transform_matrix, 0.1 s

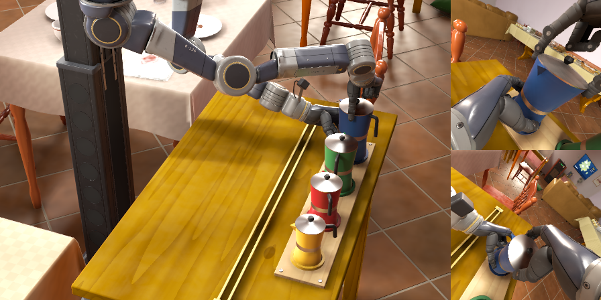R 589 138 162, 0 -1 -100, 4 100 -1, 81, tips 15 2 124, 24 98 125, 6 98 125, -10 43 56, -22 41 51. L 581 149 52, 75 -46 -48, -52 -85 0, 72, tips 15 -2 124, 24 -88 125, 7 -88 125, -10 -40 64, -21 -39 57. Base. Camera 827 -1453 1159, -29 76 -59, 93 36 0
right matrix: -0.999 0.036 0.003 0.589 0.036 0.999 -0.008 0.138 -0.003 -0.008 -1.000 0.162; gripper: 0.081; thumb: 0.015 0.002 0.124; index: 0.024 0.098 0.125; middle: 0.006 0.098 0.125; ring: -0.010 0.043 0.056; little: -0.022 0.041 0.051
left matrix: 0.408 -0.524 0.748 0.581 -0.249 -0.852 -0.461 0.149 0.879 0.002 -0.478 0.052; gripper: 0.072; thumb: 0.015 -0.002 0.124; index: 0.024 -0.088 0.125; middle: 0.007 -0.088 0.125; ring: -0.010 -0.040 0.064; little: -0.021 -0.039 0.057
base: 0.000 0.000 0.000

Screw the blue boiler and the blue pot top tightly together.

right matrix: -0.952 0.306 -0.002 0.586 0.306 0.952 0.000 0.139 0.002 -0.001 -1.000 0.165; gripper: 0.066; thumb: 0.018 0.049 0.115; index: 0.022 0.071 0.126; middle: 0.006 0.073 0.123; little: -0.021 0.041 0.051
left matrix: 0.408 -0.524 0.748 0.580 -0.250 -0.852 -0.460 0.149 0.878 0.000 -0.478 0.052; gripper: 0.057; thumb: 0.017 -0.041 0.120; index: 0.022 -0.067 0.124; middle: 0.005 -0.067 0.121; ring: -0.010 -0.040 0.061; little: -0.020 -0.040 0.056
